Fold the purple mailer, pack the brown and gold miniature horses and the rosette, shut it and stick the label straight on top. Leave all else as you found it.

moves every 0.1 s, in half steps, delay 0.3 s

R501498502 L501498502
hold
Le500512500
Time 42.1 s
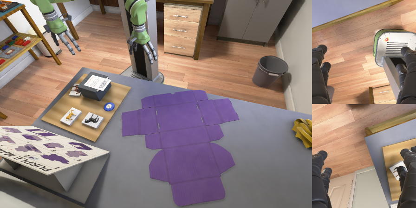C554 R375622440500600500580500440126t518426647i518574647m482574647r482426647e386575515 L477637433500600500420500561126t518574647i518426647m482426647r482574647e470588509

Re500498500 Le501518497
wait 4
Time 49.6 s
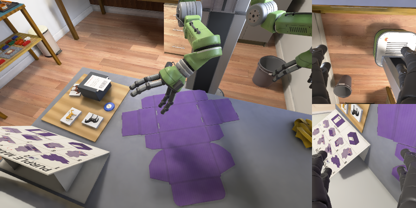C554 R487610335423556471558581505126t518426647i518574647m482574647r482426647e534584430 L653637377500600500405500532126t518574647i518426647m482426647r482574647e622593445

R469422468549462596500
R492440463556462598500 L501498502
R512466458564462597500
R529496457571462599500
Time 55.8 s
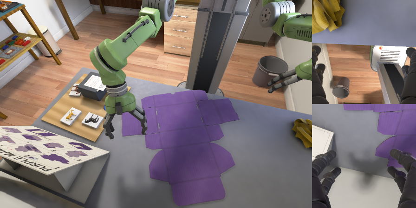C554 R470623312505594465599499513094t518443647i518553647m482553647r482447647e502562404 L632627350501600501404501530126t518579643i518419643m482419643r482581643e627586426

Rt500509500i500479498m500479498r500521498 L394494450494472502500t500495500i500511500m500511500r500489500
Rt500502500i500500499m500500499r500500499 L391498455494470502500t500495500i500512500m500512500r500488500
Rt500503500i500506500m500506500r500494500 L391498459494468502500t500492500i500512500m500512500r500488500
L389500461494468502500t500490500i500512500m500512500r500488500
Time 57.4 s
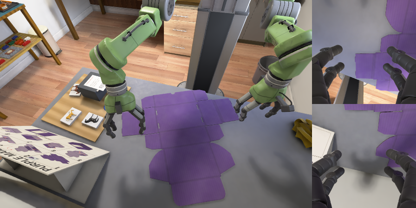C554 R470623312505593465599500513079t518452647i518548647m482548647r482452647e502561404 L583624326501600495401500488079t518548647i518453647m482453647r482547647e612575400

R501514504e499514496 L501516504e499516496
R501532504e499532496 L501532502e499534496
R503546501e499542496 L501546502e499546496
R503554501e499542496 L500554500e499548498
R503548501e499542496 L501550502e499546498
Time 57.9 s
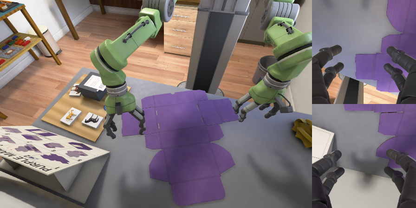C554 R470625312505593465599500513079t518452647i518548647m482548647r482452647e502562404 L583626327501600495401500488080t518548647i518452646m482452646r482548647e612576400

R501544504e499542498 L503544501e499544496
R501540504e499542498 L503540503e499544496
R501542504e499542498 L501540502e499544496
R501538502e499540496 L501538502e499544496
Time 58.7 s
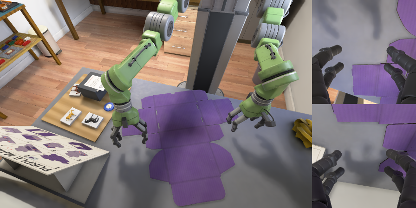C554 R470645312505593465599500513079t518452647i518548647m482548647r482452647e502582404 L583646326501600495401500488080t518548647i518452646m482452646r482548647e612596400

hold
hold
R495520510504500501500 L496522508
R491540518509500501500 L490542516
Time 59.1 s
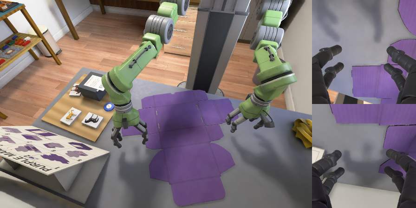C554 R470646312505593465599500513079t518452647i518548647m482548647r482452647e502585404 L583647326501600495401500488080t518548647i518452646m482452646r482548647e612598400

R490544520509500501500 L489548518500498500500
R492538515507500502500 L492540513
R497530509 L496532508
R500524506 L499524504
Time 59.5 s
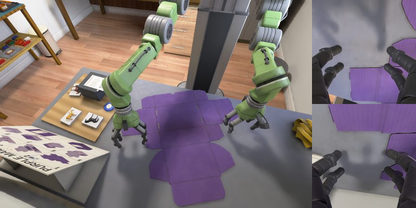C554 R469652314504595469599500513079t518452647i518548647m482548647r482452647e501584403 L582652328501600495401500488080t518548647i518452646m482452646r482548647e612600402

L503514501
hold
R503508503t500500499
L501508502
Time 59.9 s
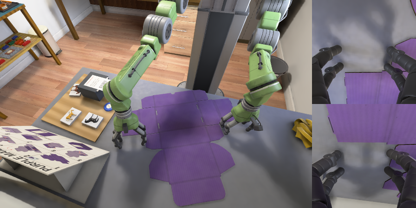C554 R468657315504595470599500513080t518452647i518548646m482548647r482452647e500583402 L581658329501600495401500487080t518548647i518452646m482452646r482548646e612603403

Lr500499501 B499500500
B492499500
Lm500500501 B478498500
B462498500
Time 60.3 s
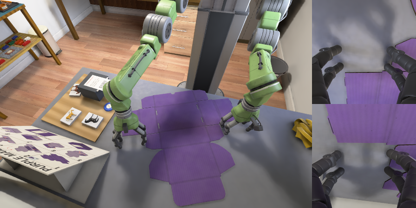C554 R468657316504595470599500513079t518452646i518548646m482548647r482452647e500583402 L581658329501600495401500487080t518548647i518452646m482452646r482548646e612603403

R504508520501500502500i500501501 B450497500
Rt500500501 B443496501
Lm500498501r500496501 B441496501
Ri500502501 B445497501
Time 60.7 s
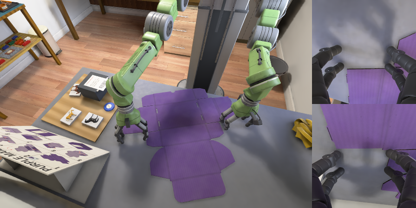C554 R470657324504595471599499512079t518452646i518547646m482548647r482452647e502582410 L583658338500600495401500487080t518548647i518452646m482453646r482550647e614602411

R502508499i500502501 Lr500497500 B455498500
B469498500
B485499500
Lm500501500
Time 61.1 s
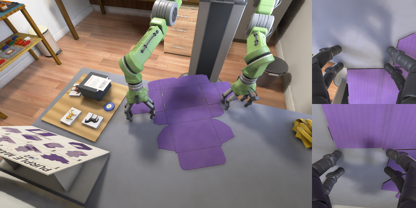C554 R477657350504595470599500513080t518452647i518547647m482548647r482452647e508583433 L590658364500600494401500487080t518548647i518452646m482451647r482548647e620603434

R499510496
hold
hold
Lr500500501
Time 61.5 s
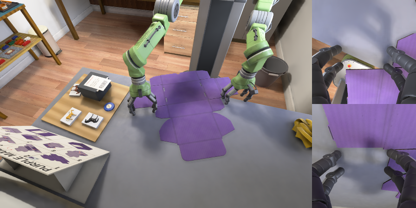C554 R479657355504595471599500513082t518452647i518550647m482548647r482452647e510582441 L592658369500600495401499487080t518548647i518452646m482451647r482547646e623603442

Ri500497501 Lr500500501
Rt500501499 Lr500500501
Ri500497500 Lr500500501
hold
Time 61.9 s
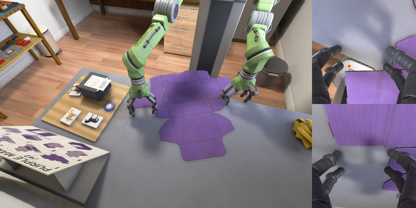C554 R479657354504596471599499513083t518451647i518550647m482548647r482452647e510582440 L592658368499600495401499487080t518548647i518452646m482452647r482547646e623603442

Ri500497500 Lr500501501
R504500505502502499500 L503500495500502500500
R510500520506512500500i500497501 L509500474500512500500
R519502534511520501500t500500501 L513502456499520498500
R526504542513524500500i500501500 L517502448499524498500
R528506543513524500500 L519502448499524498500
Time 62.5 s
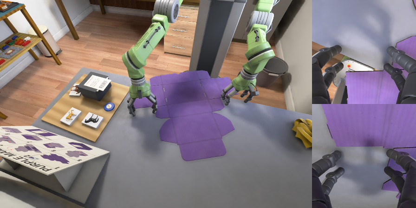C554 R479657355505596472599498511079t518452646i518548647m482548647r482452647e510582440 L592658367498600495401498488080t518548647i518452646m482452647r482548647e623603442

R527508538515524500500 L519502427495530497500m500501500r500496501
R498506480500496500500i500503500 L501508489502500499500i500496501m500499499 B500500500
Ri500501500 L496510493i500495501m500497499 B501500500
Lr500499500
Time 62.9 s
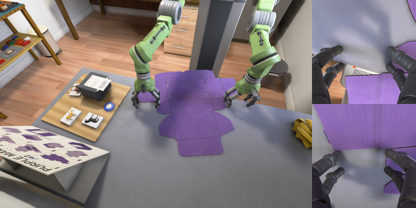C554 R484656366500598479600498494078t518452647i518546647m482548647r482452647e515589446 L594658363499600499400499499076t518548647i518456645m482454647r482553646e622601435

hold
Li500501501m500501501r500502500
Ri500497501 Li500502501
hold
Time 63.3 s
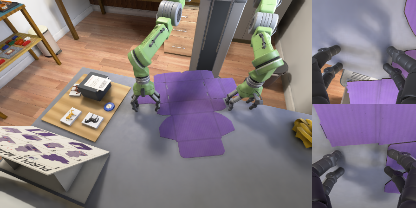C554 R483657359502598479600497498082t518452647i518550646m482548647r482452647e514587444 L594658359499600499400499497082t518548647i518450646m482450646r482547647e622599433

L501510504501500502500m500502501r500501500
R500502500i500497501 L501506502i500503500
R501492496 L501490496
R500480492i500496501 L503472495
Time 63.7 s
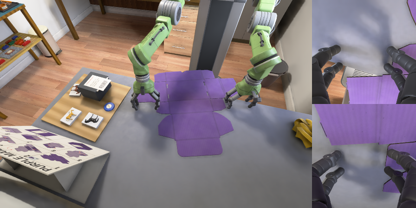C554 R483657362502597478600498498081t518452647i518549646m482548647r482452647e514587445 L594658362500600499400500499082t518548647i518450647m482450646r482548647e622600434

R500476492501498502500i500498500 L509466522501506502500i500501500m500501500
R499482498i500501500 L515476562503514501500i500499500
R499490504503496501500 L519488599504522501500
R495496506503496501500 L520494617506526500500m500499500
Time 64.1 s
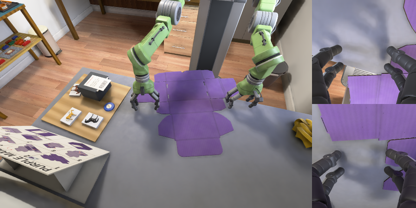C554 R482655360502598478600498498078t518452647i518546647m482548647r482452647e514586444 L594655361499600499400499499079t518548647i518453647m482452647r482549647e622599434

R495500506505496503500 L520498624506526500500e531518593
R495504504505496503500 L520502624506526500500e534512594
R497504503504496501500e497488490 L520502624508526500500e536498594
R495502504503496501500e494488487 L520502617508526500500
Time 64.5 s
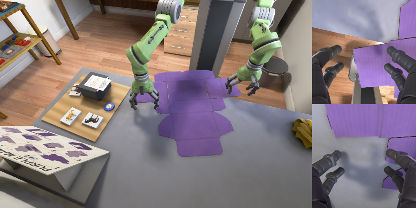C554 R481653360501598480600499501079t518452647i518547647m482548647r482452647e513584442 L598652381499600501401498514080t518548647i518452647m482452647r482549647e626601448

R497506505503498501500 L515512596506522500500
R497508503503498501500 L510524566506514498500
R499516503 L504536534504506499500
R501518502 L505540509502502499500
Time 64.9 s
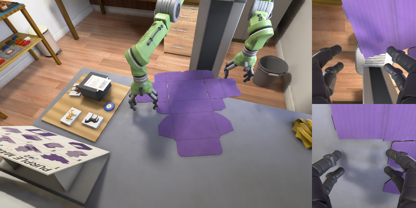C554 R480654360501599484600500504079t518452647i518548647m482548647r482452647e512581440 L602653405499600505405498532080t518548647i518452647m482452647r482549647e634602469

R509514514502508499500 L514526485503502497500
R514504525502514499500 L526508469502502493500
R519504534504516501500i500501500 L532496461502504493500
R520504538504516501500 L534494460501504491500
